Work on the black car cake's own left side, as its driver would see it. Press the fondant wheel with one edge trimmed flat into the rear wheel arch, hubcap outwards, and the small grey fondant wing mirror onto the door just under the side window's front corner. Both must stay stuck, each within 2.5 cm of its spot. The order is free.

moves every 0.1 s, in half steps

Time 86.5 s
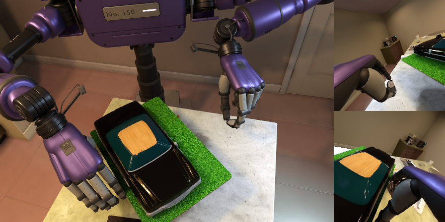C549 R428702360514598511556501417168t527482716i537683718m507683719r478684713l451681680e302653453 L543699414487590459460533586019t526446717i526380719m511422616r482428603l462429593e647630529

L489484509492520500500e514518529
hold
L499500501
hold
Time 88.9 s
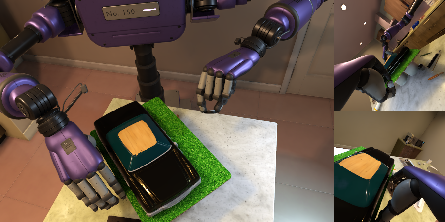C549 R428702361514598510553501415168t527481716i537683718m507683719r478684713l451681680e301653453 L524686419473584452582546534019t525446717i527380719m511422615r483427602l462429593e655642553

L467492527487532496500e491502456
L466490528487534496500
L463488531487538496500
L459488533486542495500
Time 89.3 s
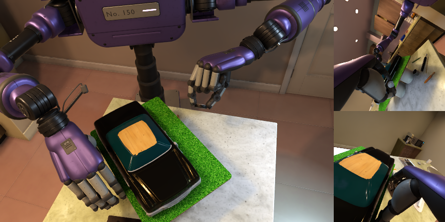C549 R429702361514598510553501415168t527481716i537683718m507683719r478684713l451681680e301653453 L516684424464579451590544505019t525446717i527380719m511422615r483427602l462429593e655644550

L454490531483546492500
L449494529479548494500
L446500520476546494500
L445510506472544495500e473490406
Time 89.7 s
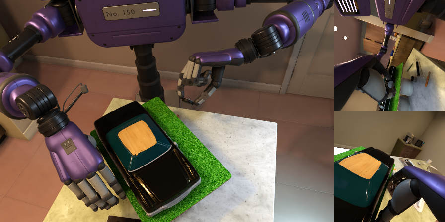C549 R429702361514598510553501415168t527482716i537683718m507683719r478684713l451681680e301653453 L505683429452572450587535466019t525446717i527380719m511422615r483427602l462429593e652643539

L445516495469540498500e467500401
R500498503500500500500 L444522489466538498500t501496499e466514402
L447526486466536498500e461518401
L446524485465536500500e461516404
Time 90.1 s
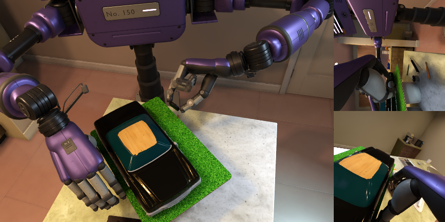C549 R429702361514598510553501415168t527482716i537683718m507683719r478684713l451681680e301653453 L492687426438559449572520434019t526447717i527380719m511422615r483427602l462429593e647645523

Re518508492 L450520483466534501500e459526409
L456520486470528500500e459544418
L466516490477520498500e464550433
R500498503 L476510494486512498500e468540446
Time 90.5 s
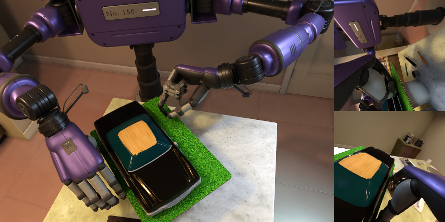C549 R429702361514598510553501415168t527482716i537683718m507683719r478684713l451681680e301652453 L483691422427549452557503418019t526447717i527380719m511422615r483427602l462429593e640652510

L487502496492506500500
L494502503497502500500
hold
hold
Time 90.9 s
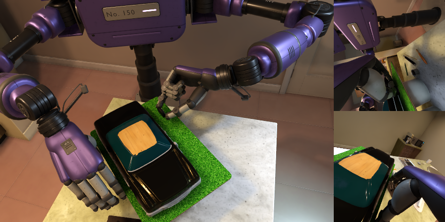C549 R429702361514598510553501415168t527482716i537683718m507683719r478684713l451681680e301653453 L481691422426548452555502416019t526447717i527380719m511422615r483427602l462429593e639654507

hold
L497502500
L494504497499500499500e482522472
L490506496e481532471
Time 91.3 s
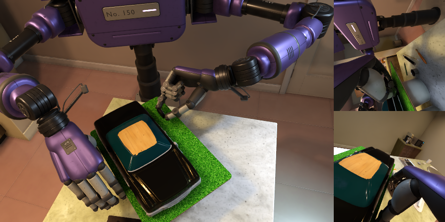C549 R428702361514598510553501415168t527482716i537683718m507683719r478684713l451681680e301653453 L481692421427548452555501417019t526447717i527380719m511422615r483427602l462429593e639655506

L484508493499500501500
L480510492
L480512492497500500500
L483508492
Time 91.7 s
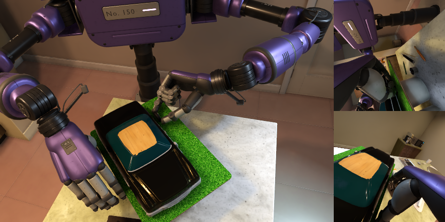C549 R428702361514598510553501415168t527482716i537683718m507683719r478684713l451681680e301652453 L476695419426547452555500416019t526447717i527380719m511422615r483427602l462429593e636658503

L486506495
L490504496
L494502497
L497500500
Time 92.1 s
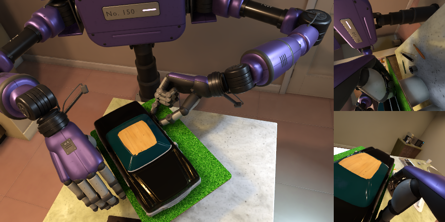C549 R428702361514598510553501415168t527482716i537683718m507683719r478684713l451681680e301652453 L474696417426547452555500416019t526447717i527380719m511422615r483427602l462429593e635659500

L497500503
hold
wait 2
Lt500498500i500502500
Lt500499500i500501500l500500501
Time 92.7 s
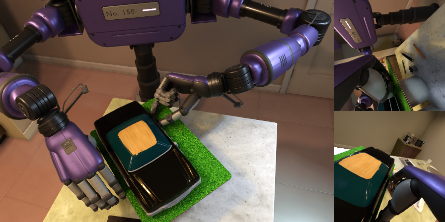C549 R428702361514598510553501415168t527482716i537683718m507683719r478684713l451681680e301652453 L474696418426547452555500416020t526447717i526380719m511422615r483427602l462429593e634659500

L499498501t500502500i500498500l500500501
Lt500503500i500497500l501500500
Lt500504500i500496500l501500500
Lt500512500i500492500m500501504r500501503l501501502
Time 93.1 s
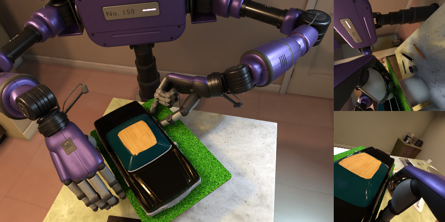C549 R428702361514598510553501415168t527482716i537683718m507683719r478684713l451681680e301652453 L474696417426547452555500416025t526451717i526376719m511423615r483427602l462429593e634659500

Lt501512500i500495500m500501509r500502508l500500504
Li500499500m499500510r500502508l500500505
Lt501505500m499500509r500501508l500500505
Lt500502500m500500506r500500504
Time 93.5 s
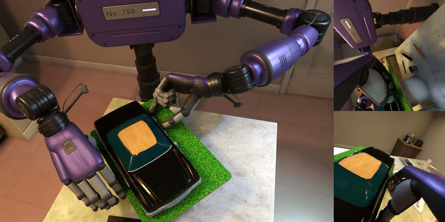C549 R428702361514598510553501415168t527482716i537683718m507683719r478684713l451681680e301652453 L474696417426547452555500416038t527462717i527373719m511424626r483429612l462429600e634659500

Lr500500504l500500503
Lm500500503l501501502
Ll501501502
Lr500500501
Ll501501501
L502498504l501501501
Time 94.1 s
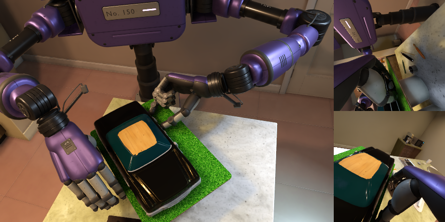C549 R428702361514598510553501415168t527482716i537683718m507683719r478684713l451681680e301652453 L474696417426547452555500416038t526463717i527373719m511424630r483429615l462431603e634659500

L506498505l501501501
L510496507
L516496509500498500500l500500501
L521496506500492500500
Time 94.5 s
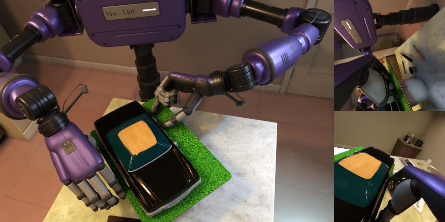C549 R428702361514598510553501415168t527482716i537683718m507683719r478684713l451681680e301652453 L477696418427547450556500417038t526463717i527373719m511424630r483429616l463431604e636659502

L528498499500486500500
L529498492500482500500e512494517
L526500486499480501500
L518500484499482501500
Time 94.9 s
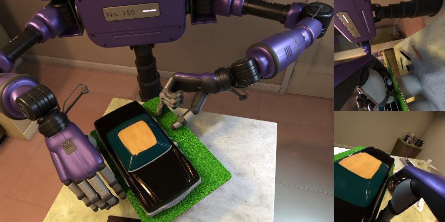C549 R428702361514598510553501415168t527482716i537683718m507683719r478684713l451681680e301653453 L483696415435547440568500426038t526463717i527373719m511424630r483429616l462431604e641658510

L508498486500488500500
L500498489500494500500
L491498492500498500500
L487498493
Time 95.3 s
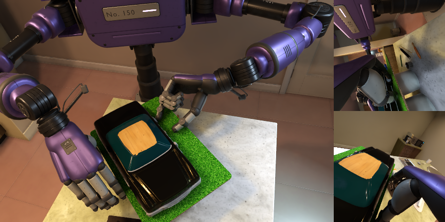C549 R428702361514598510553501415168t527482716i537683718m507683719r478684713l451681680e301653453 L483696412438547438571500429038t526463717i527373719m511424630r483429616l462431604e641657510

L489498495
L490498496
L490498496
L490498496
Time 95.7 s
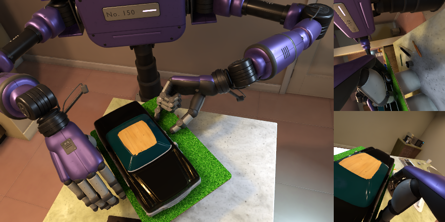C549 R428702361514598510553501415168t527482716i537683718m507683719r478684713l451681680e301653453 L481696410437547438571500429038t526463717i527373719m511424630r483429616l462431604e639657508

L490498496
L493498499
L496498502
L497498503
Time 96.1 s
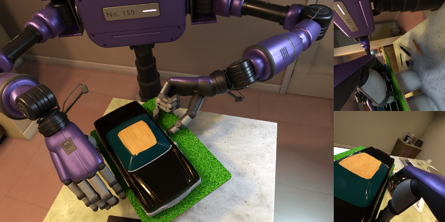C549 R428702361514598510553501415168t527482716i537683718m507683719r478684713l451681680e301653453 L479696410438547438571500429038t526463717i527373719m511424630r483429616l462431604e638657506

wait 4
Li499499500
hold
hold
Li499499501
L497496500
hold
L494498500
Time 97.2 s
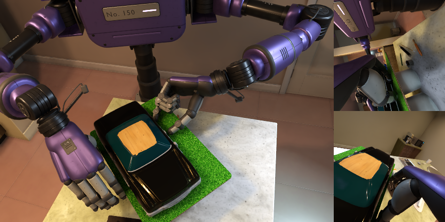C549 R429702361514598510553501415168t527482716i537683718m507683719r478684713l451681680e301653453 L479696410437547438570500429038t526463717i526374720m511424630r483429616l462431604e638657506

L494498500
L496498499i499499500
hold
hold
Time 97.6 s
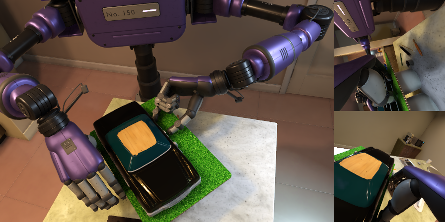C549 R428702361514598510553501415168t527482716i537683718m507683719r478684713l451681680e301653453 L479696410437547438570500429038t526463717i526374720m511424630r483429616l462431604e638657506

hold
L496498499
hold
L496498499i499498499
L496498499
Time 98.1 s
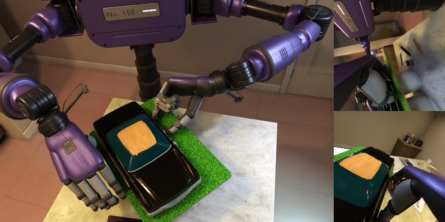C549 R428702361514598510553501415168t527482716i537683718m507683719r478684713l451681680e301653453 L478696410437547438570500429038t526463717i526374719m511424630r483429616l462431604e638657505

L497498497
hold
Li499498501
Rt500499500
hold
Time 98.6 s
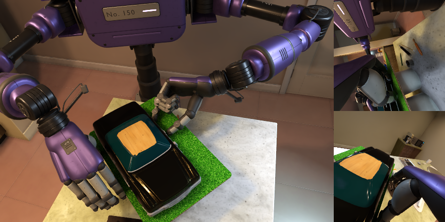C549 R428702361514598510553501415168t526482716i537683718m507683719r478684713l451681680e301653453 L478696409437547438570500429038t526463717i526373719m511424630r483429616l462431604e638657505

L500498500
R499498501 L504498504i499499500e491502489
R494498500 L510496510e499500499
R490494496 L519494515i499501500
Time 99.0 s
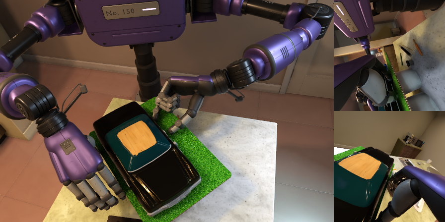C549 R428701360514598510554501416168t526481716i537683718m507683719r478684713l451681680e301652453 L480696410438547438571500429039t526463717i526372719m511424630r483429616l462431604e639656507

R480492492 L530490523i500502500
R474480484 L541478527t500504500i501498500
R468458481 L548466534t500508500i501493500
R463438481 L554456539
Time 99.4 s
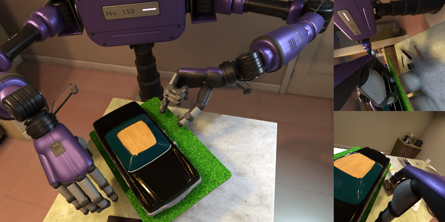C549 R422696356514598511554501416168t526481716i537683718m507683719r478684713l451681680e300650454 L489690417438547437571500430046t526468717i527368720m511424630r483429616l462431604e644656516

R460424476 L558450540e520486540
R460418476 L558448538e518482539
R464424480 L552454535
R470436483 L546462530
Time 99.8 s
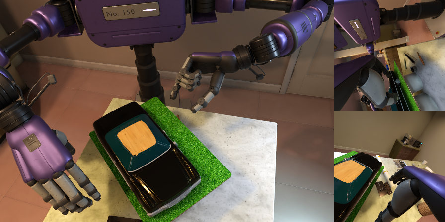C549 R413680351515598511554501416168t526481716i537683718m507683719r478684713l451681680e300644454 L501680424438546437571500430050t526470717i527365720m511424630r483429616l462431604e650652530

R480452487 L532470522
R486472495 L519482515
R496488499 L507492507
hold
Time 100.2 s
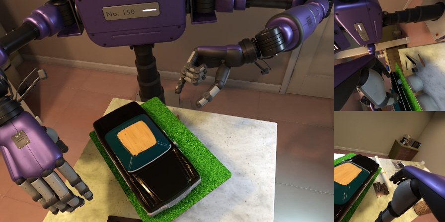C549 R411674349515598510553501415168t526481716i537683718m507683719r478684713l451681680e301640454 L505678427438547437571500429050t526470717i527365720m511424630r483429616l462431604e652652536

R500498503
hold
hold
hold
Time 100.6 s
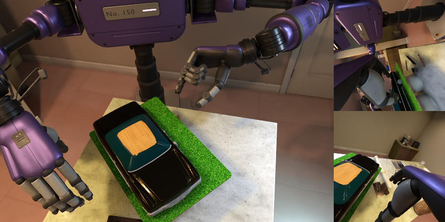C549 R411674349514598510553501415168t526481716i537683718m507683719r478684713l451681680e301640454 L505678427438547438571500429050t526470717i527365720m511424630r483429616l462431604e651652535

hold
hold
hold
hold
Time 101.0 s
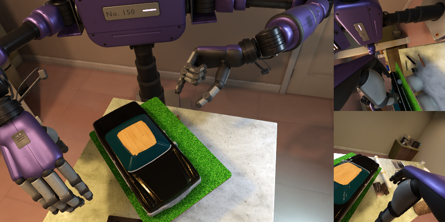C549 R411674349514598510553501415168t526481716i537683718m507683719r478684713l451681680e301640454 L505678427438547438571500429050t526470717i527365720m511424630r483429616l462431604e651652535

hold
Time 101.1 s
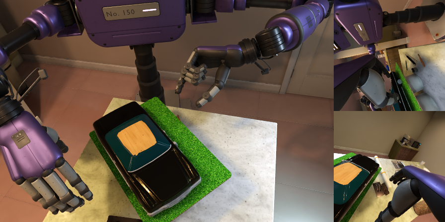C549 R411674349514598510553501415168t526481716i537683718m507683719r478684713l451681680e301640454 L505678427438547438571500429050t526470717i527365720m511424630r483429616l462431604e651652535

hold
hold
hold
hold
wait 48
done
